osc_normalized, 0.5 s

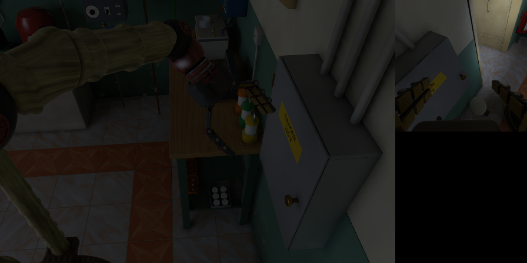R 487 295 1488, 61 -38 -70, -70 -66 -25, 132. Camera 333 -201 2007, 4 70 -71, 100 -7 -2

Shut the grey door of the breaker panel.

done
